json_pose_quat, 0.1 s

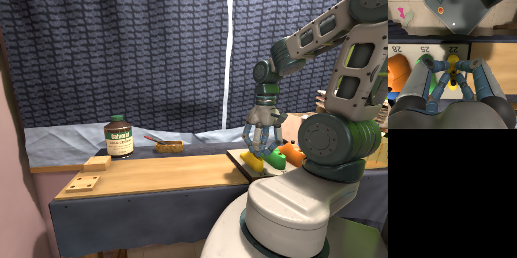R 163 -281 96, 0 0 -100, 100 -6 0, 26, tips 0 -21 158, 21 0 158, 0 24 158, -21 0 157. Base. Camera 55 339 324, 51 -82 -25, -85 -53 1
{"arm": {"position": [0.163, -0.281, 0.096], "rotation": [0.001, -0.729, -0.685, 0.002], "gripper": 0.026, "thumb": [0.000, -0.021, 0.158], "index": [0.021, 0.000, 0.158], "middle": [0.000, 0.024, 0.158], "ring": [-0.021, 0.000, 0.157]}, "base": [0.000, 0.000, 0.000]}

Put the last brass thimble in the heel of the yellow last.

{"arm": {"position": [0.163, -0.281, 0.102], "gripper": 0.023, "middle": [0.000, 0.021, 0.158]}}
